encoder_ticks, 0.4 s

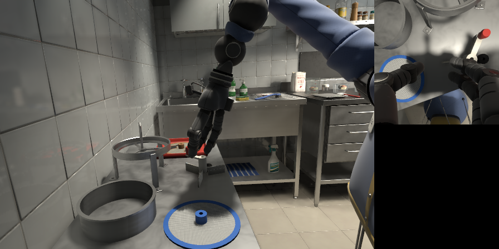R joints 136 20 -111 136 -59 8 -60, 556 25 946, 32 10 -94, -6 -99 -12, 46, tips 0 -35 176, 15 33 178, -15 33 178. Torso joints 487. Camera 345 583 1147, 39 -89 -22, -92 -39 -5
3599,2273,787,3591,1375,2143,1361,46,0,-35,176,15,33,178,-15,33,178,487

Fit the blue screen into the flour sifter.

3555,2155,815,3478,1393,2300,1283,46,0,-35,176,15,34,178,-15,34,178,487
